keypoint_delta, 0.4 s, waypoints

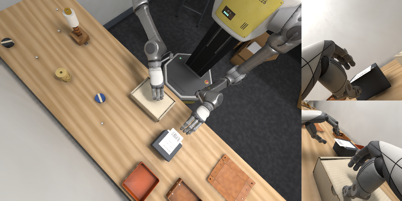R 147 731 256, 18 91 -37, -1 -37 -93, 47, tips 13 19 134, 25 83 136, 6 83 135, -11 84 132. L 279 732 77, -57 57 -59, 40 82 41, 51, tips 13 -17 134, 25 -84 135, 7 -85 135, -11 -85 131. Base. Camera 825, 13 95 28, 99 -14 0

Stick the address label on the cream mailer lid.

R469462496501502503501498494t500499501i500500500m500500500r500500500 L500500500502503502499496498t500500500i500500500m499500500r500500500 B500500500
